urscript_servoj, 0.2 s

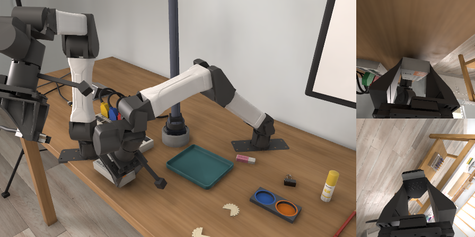R joints -12 -17 92 67 95 76, 367 -336 273, 57 -20 -80, 82 7 57, 46. L joints 64 51 53 69 60 -73, 231 -170 27, -40 -32 -86, 64 -77 -2, 60. Camera 925 -101 618, -86 10 -49, 11 99 1
servoj([-0.2128, -0.2898, 1.6091, 1.1749, 1.6498, 1.3265]) # right
rq_move(97) # right
servoj([1.1232, 0.8971, 0.9165, 1.1956, 1.0433, -1.2785]) # left
rq_move(52) # left

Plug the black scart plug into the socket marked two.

rq_move(131) # right
servoj([1.1063, 0.7627, 1.0454, 1.0964, 1.0664, -1.1472]) # left
rq_move(86) # left
